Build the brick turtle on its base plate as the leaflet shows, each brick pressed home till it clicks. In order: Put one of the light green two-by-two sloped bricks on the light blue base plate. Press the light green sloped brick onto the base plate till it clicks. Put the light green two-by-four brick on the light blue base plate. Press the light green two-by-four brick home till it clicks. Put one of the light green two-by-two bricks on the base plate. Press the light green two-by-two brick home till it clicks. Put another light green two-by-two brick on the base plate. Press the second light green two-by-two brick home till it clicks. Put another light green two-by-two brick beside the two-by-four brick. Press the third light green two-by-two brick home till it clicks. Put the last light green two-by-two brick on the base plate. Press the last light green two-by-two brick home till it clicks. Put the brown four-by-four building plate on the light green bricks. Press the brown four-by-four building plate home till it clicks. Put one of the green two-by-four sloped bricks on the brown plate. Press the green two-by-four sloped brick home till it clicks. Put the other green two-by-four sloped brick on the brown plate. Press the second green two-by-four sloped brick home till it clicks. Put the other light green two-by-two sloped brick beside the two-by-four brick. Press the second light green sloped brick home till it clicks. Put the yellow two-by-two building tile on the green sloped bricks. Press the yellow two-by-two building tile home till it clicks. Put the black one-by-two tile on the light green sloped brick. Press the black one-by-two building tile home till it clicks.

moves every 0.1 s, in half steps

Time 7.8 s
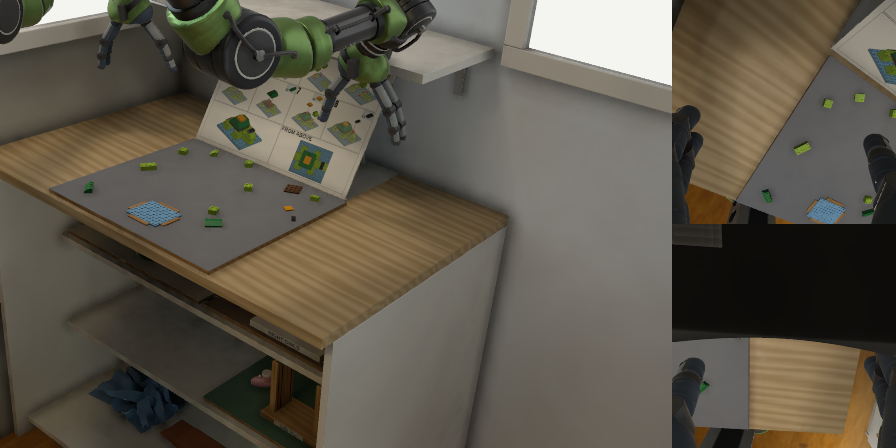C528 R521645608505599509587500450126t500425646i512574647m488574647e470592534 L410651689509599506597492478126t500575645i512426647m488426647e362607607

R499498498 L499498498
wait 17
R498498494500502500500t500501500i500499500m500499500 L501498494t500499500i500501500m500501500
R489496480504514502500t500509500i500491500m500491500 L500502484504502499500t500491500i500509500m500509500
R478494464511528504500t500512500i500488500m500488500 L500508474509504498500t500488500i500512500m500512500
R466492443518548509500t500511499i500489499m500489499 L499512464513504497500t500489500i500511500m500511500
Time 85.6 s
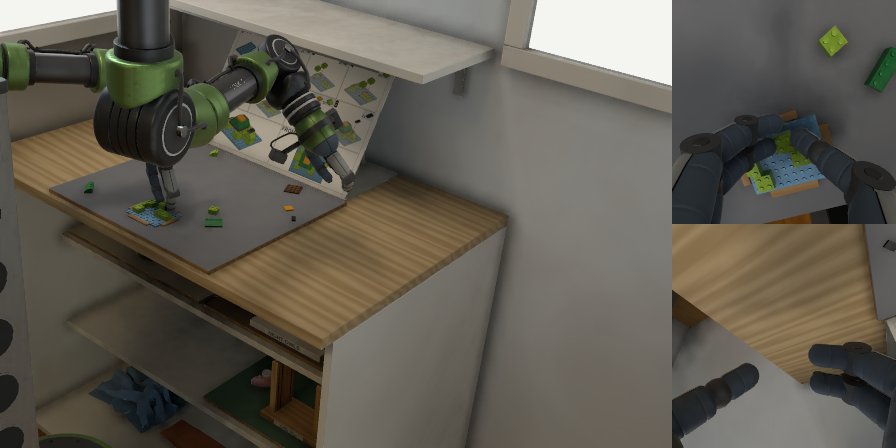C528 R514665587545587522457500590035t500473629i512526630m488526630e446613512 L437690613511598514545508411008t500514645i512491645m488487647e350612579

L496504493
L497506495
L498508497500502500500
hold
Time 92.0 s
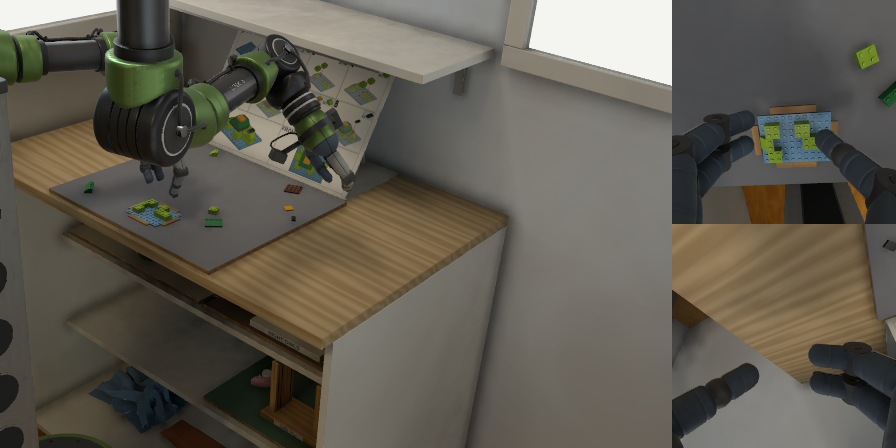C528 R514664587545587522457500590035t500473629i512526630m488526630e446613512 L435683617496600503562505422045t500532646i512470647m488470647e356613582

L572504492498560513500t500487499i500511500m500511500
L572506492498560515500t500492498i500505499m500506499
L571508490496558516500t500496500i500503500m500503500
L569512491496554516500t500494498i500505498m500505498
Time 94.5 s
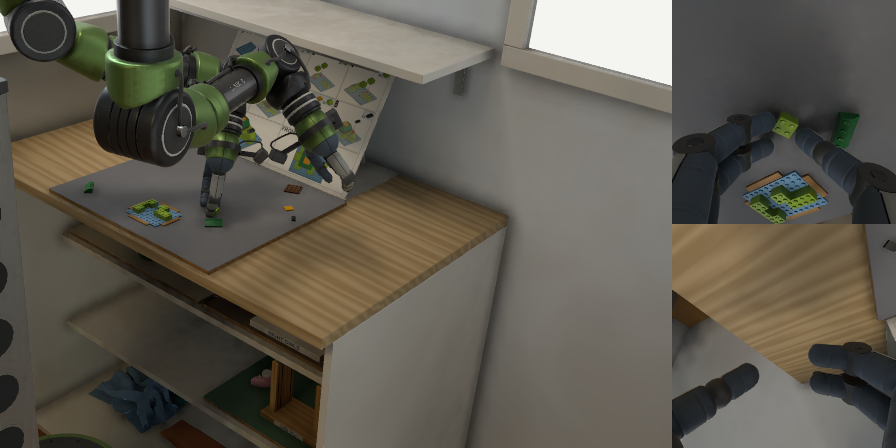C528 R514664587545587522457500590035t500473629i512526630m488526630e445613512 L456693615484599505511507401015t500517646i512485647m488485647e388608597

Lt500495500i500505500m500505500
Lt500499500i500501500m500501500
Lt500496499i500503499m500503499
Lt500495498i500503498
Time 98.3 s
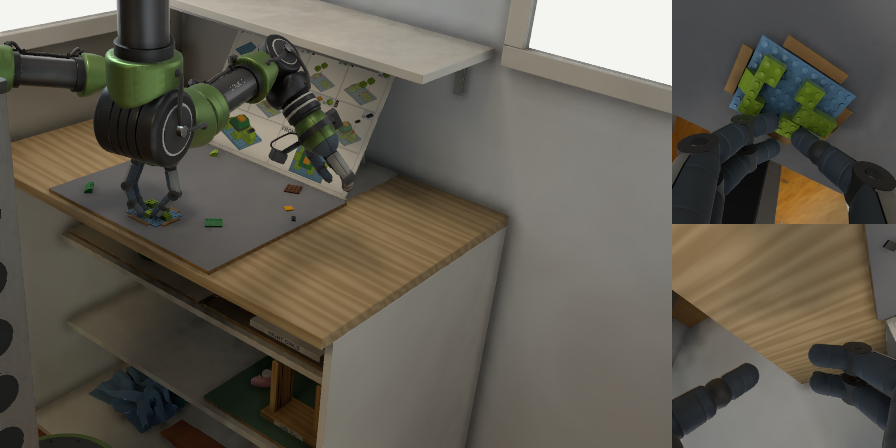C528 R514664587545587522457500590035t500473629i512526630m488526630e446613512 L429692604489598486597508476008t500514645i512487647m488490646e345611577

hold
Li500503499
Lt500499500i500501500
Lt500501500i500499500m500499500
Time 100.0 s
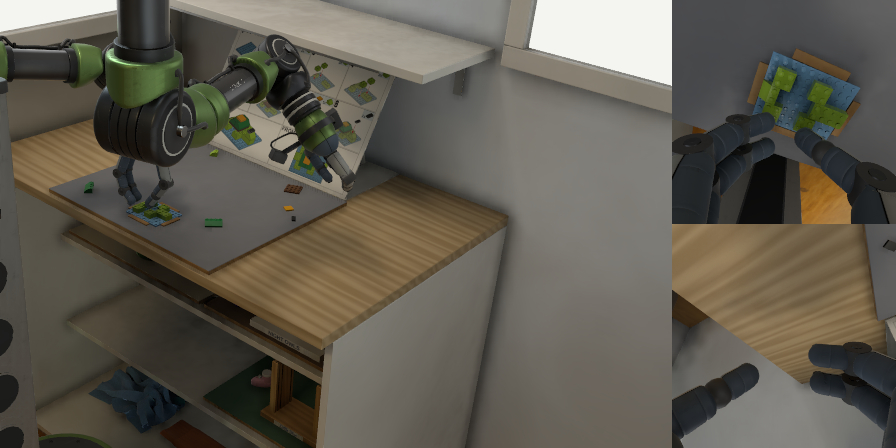C528 R514664587545587522457500590035t500473629i512526630m488526630e446613512 L426687607491599492592505462015t500517646i512484646m488486646e343610574

L455502541517564482500
L465506531513548487500
hold
hold
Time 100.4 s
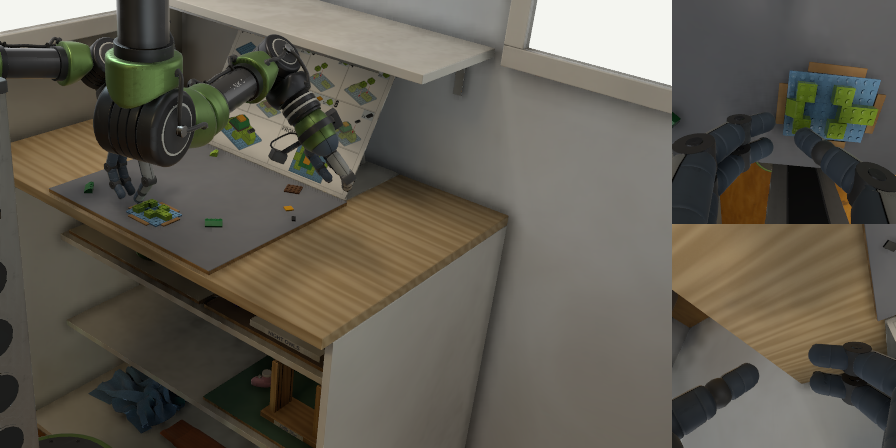C528 R514664587545587522457500590035t500473629i512526630m488526630e446613512 L420688613499600501578502437015t500517646i512484647m488484646e343610570

hold
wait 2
L497498499t500504500i500496500m500496500
L497496499498498501500t500512500i500488500m500488500
Lt500520500i500480500m500480501
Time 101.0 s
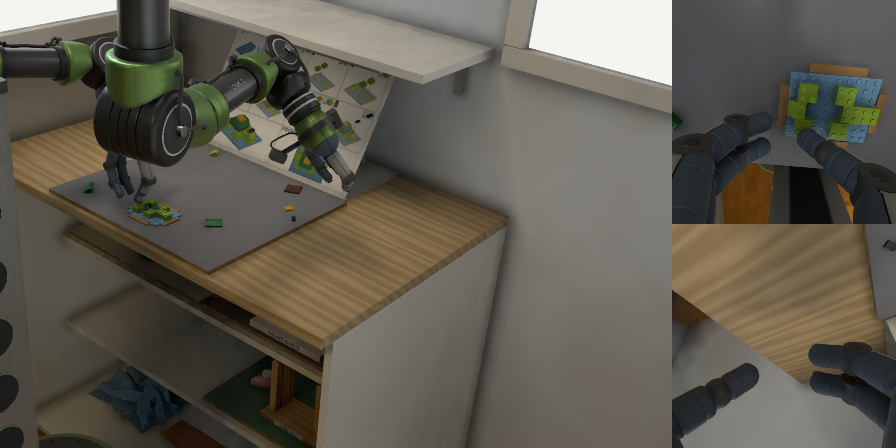C528 R514664587545587522457500590035t500473629i512526630m488526630e446613512 L420688613499600502577502437019t500519646i512483647m488482646e343610570

L500500500t500524499i500475499m500475500
L500504500i500481500m500481500
L500508500
L499514498t500504500i500495500
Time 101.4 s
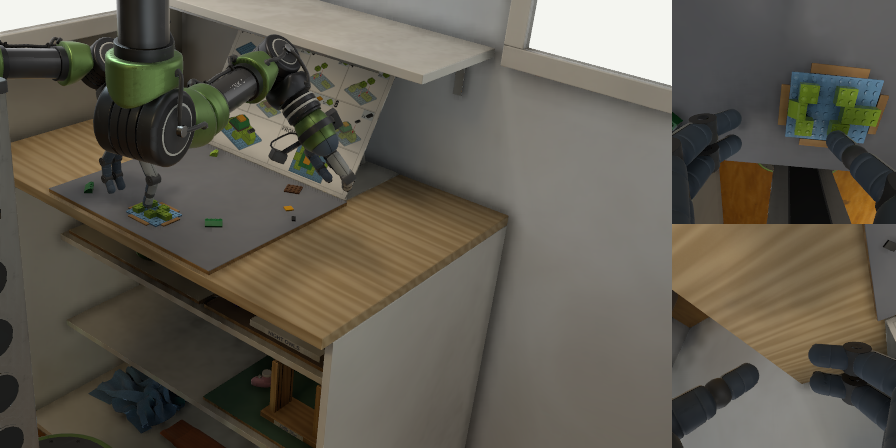C528 R514664587545587522457500590035t500473629i512526630m488526630e446613512 L420688613498600501578502437070t500544645i512457647m488457647e344610570

L499518498
L499524498
L499526498
L497530499
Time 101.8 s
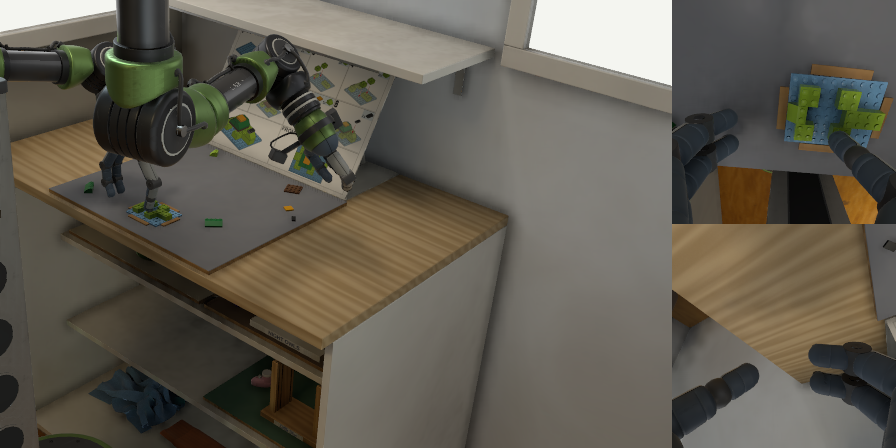C528 R514664587545587522457500590035t500473629i512526630m488526630e446613512 L420690613499600500578501437072t500545645i512455647m488455647e344610570

L497534499t500502501
hold
L496532500t500503502
Lt500504502
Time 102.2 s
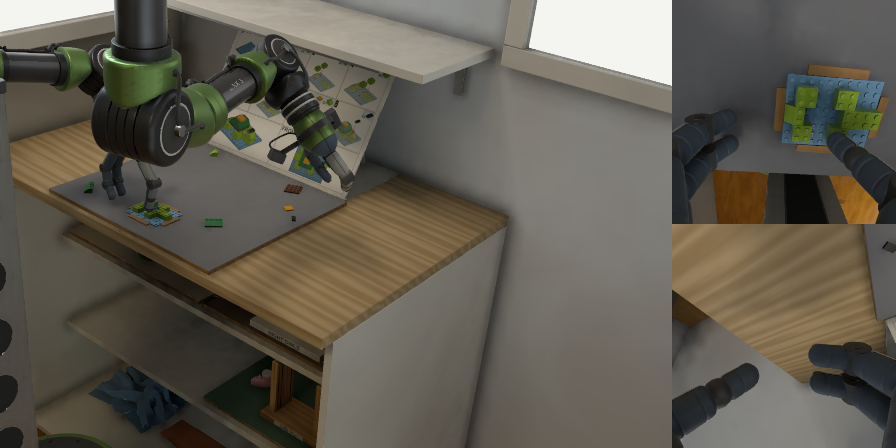C528 R514664586545587522457500590035t500473629i512526630m488526630e445613512 L420691613502600498578497437071t500544644i512455647m488455647e345610570

L495528499
L495520499t500505503
L495508499t500506503
L495498499
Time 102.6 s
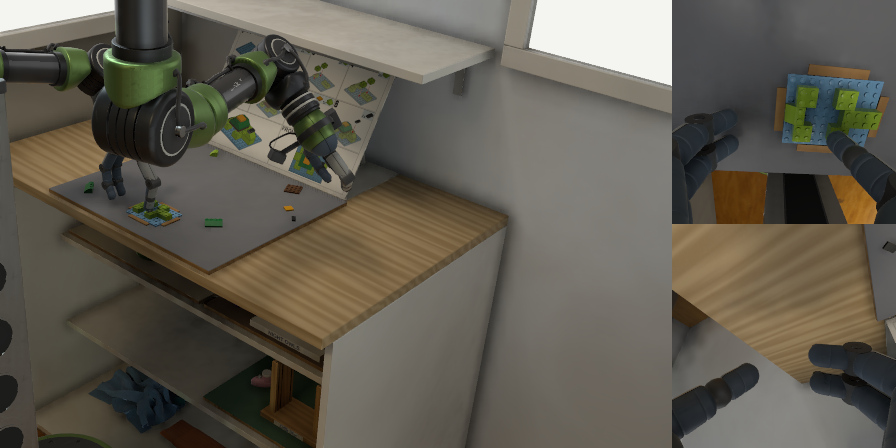C528 R514664586545587522457500590035t500473629i512526630m488526630e445613512 L420691613503600498578497437072t500544645i512455647m488455647e345610570

L496490498t500506502
L500482496t500506501
L505474492
L510468489
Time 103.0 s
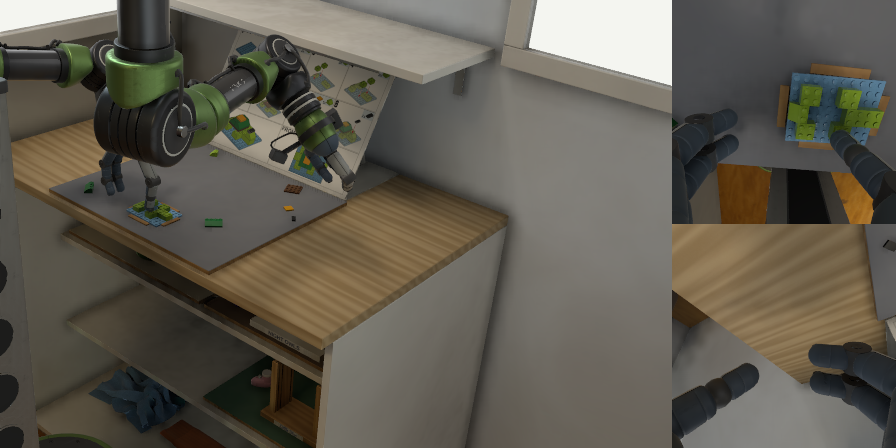C528 R514665587545587522457500590035t500473629i512526630m488526630e446613512 L420689613499600500578500437075t500547647i512455647m488455647e344610570

L515468486t500503499
L512476488t500498499
Lt500496499
L502494496
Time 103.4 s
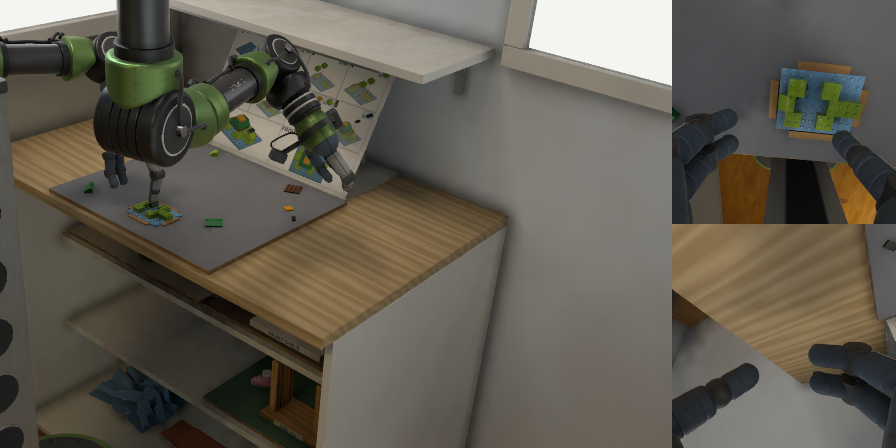C528 R514664587545587522457500590035t500473629i512526630m488526630e446613512 L422685611498600501578502437076t500548646i512455647m488455647e343610571

Lt500498499
hold
hold
R490506527500490504500 L494478513503508498500
R481514558503476510500 L487458529508520498500
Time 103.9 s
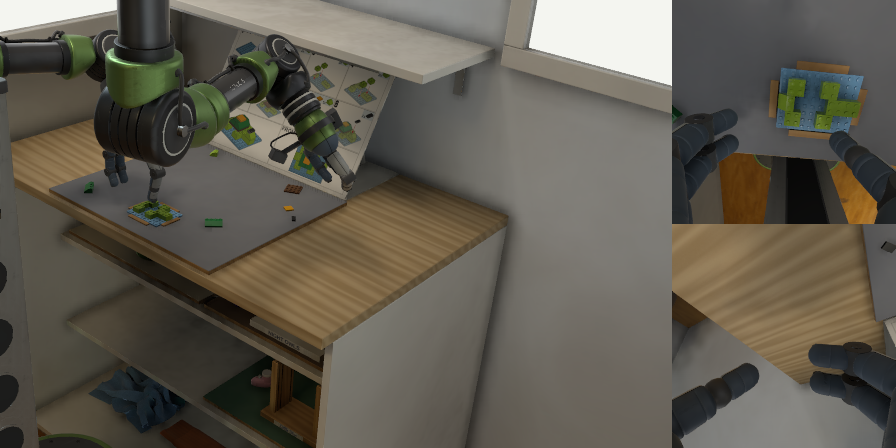C528 R514665588543587523455499589035t500473629i512526630m488526630e446613512 L422683612498600501577502436074t500546645i512455647m488455647e343610571

R468530599506458513500 L479444550517538497500
R459544625508444514500 L473444563524554497500
R452556646505436509500 L469450572529566499500
R449562652502432503500 L467456576533570501500
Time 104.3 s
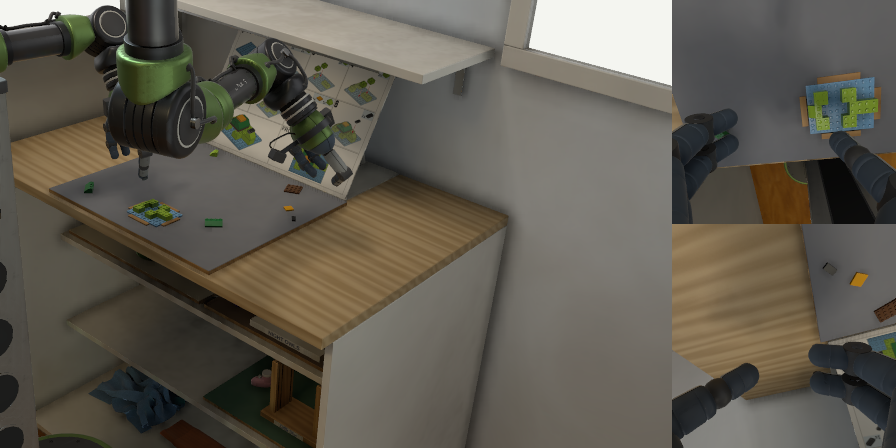C528 R508672608530589535432494573035t500473629i512526630m488526630e448613519 L418675622502599514557510418074t500546645i512455647m488455647e345610569

R447566656493432500500 L468462578534572505500
R447568656483432499500 L467466576536572509500
R447570656474434504500 L468468578538570512500
R449570652468438510500 L466470579537570515500
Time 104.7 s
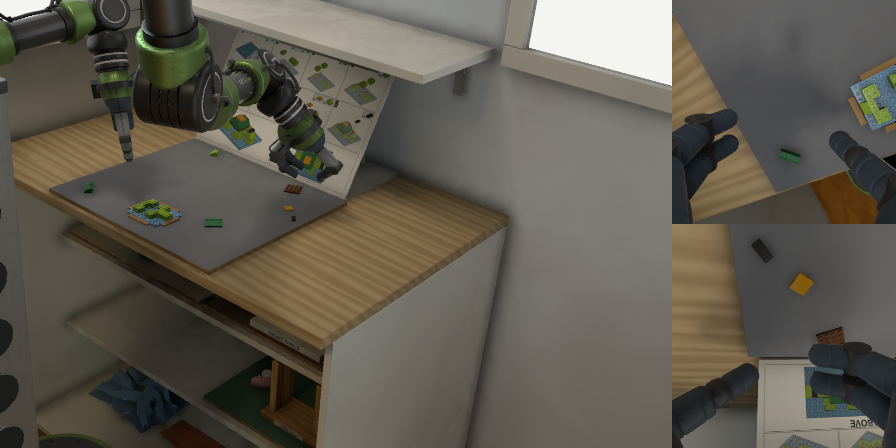C528 R500683632516592535411498546035t500473629i512526630m488526630e453610536 L413670635507595530522528407074t500546645i512455647m488455647e348611570

R457564629472450515500 L467472581538568517500
R467554600478464513500 L464474580537566519500
R480536559487480510500 L467476574532556518500
L472478561526542517500
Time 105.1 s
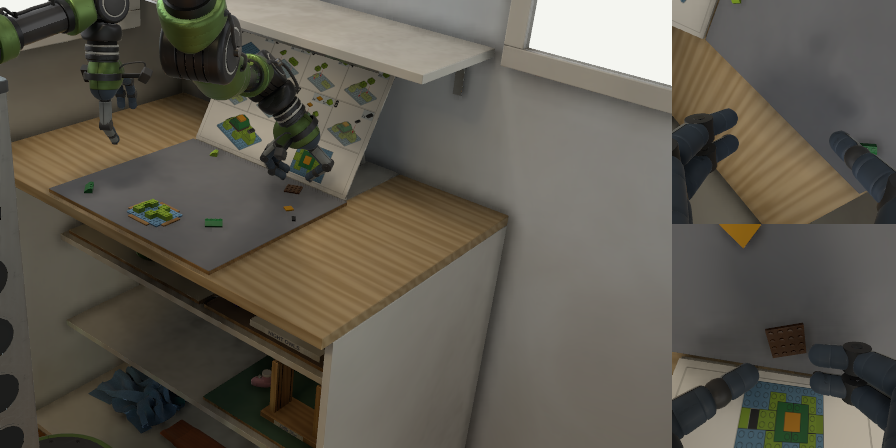C528 R495691647505596526404497529035t500473629i512526630m488526630e457601560 L409666646511589543491544411074t500546645i512455647m488455647e350611571

R495506508 L481484542516526511500
hold
hold
L498498501503502501500
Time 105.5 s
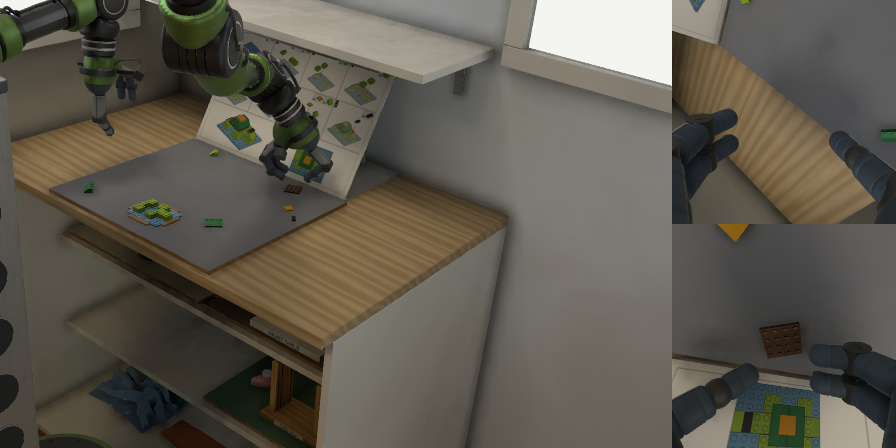C528 R494692648504597526404496527035t500473629i512526630m488526630e458600562 L407664652512587548479550416074t500546645i512455647m488455647e351611571

hold
hold
hold
Lt500504501i500496501m500495501
Lt500514503i500487502m500486502
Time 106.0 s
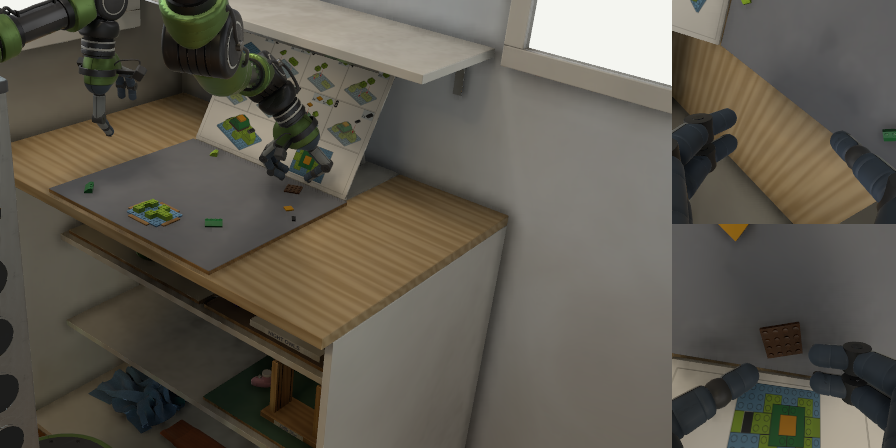C528 R494692648504597526404496527035t500473629i512526630m488526630e458600562 L407664652513587549479550416079t500549646i512452648m488452648e351611571

Lt500523501i500479501m500481501
Lt500522499i500480499m500477498
Lt500515498i500484498m500483498
hold
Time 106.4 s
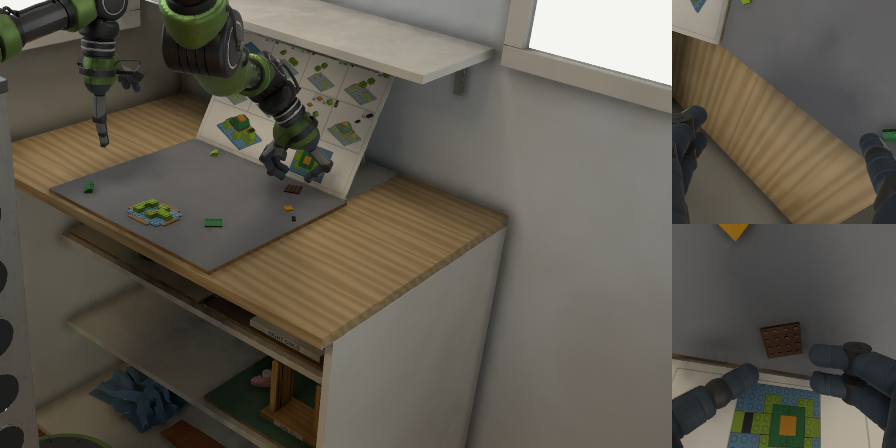C528 R494692648504597526404496527035t500473629i512526630m488526630e458600562 L407664652513587548479550416126t500573646i512429647m488427647e351611571

hold
hold
R500512500 Lt500496500i500504500m500505500
R500526500500498500500 Lt500488500i500512500m500512500
R501532502 Lm500511500
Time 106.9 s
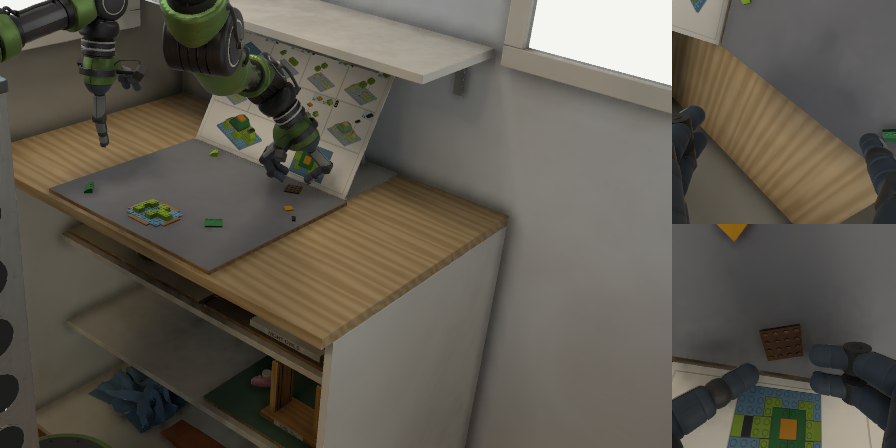C528 R494693648503597526404496527035t500473629i512526630m488526630e458599563 L407664652513587549479550416120t500570646i512432647m488432647e351611571

R502528499 Lt500490499i500510499m500510499
R502518499 Lt500490499i500510499m500511499
Lt500489500i500511500m500511500
Lt500488500i500512500m500512500
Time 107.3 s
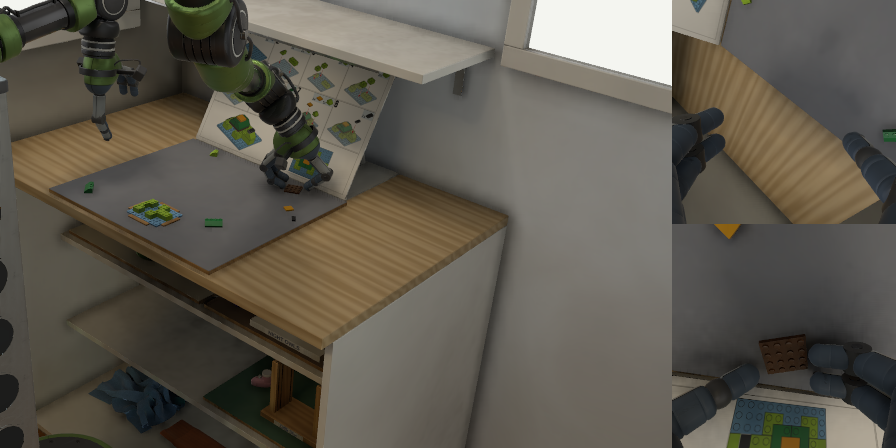C528 R495697648503597526404496527035t500474629i512526630m488526630e459597567 L407664652513587548479550416096t500557645i512444646m488444646e351611571

Rt500499501 Lt500488498i500512497m500513497
Lt500488494i500512493m500512493
Lt500487487i500513486m500513486
Ri500501501 Lt500488486i500512487m500512487
